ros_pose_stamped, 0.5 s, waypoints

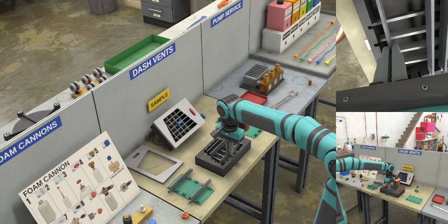R 531 -37 58, 0 0 -100, 97 24 0, 2. Camera -452 914 1234, 68 -46 -58, -60 -79 -8
pose: {position: {x: 0.5311, y: -0.0368, z: 0.0580}, orientation: {x: -0.617, y: -0.787, z: 0.000, w: 0.002}}
gripper: {position: 0.0025}

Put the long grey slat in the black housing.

pose: {position: {x: 0.5315, y: -0.0353, z: 0.0614}, orientation: {x: -0.617, y: -0.787, z: 0.000, w: 0.002}}
gripper: {position: 0.0175}
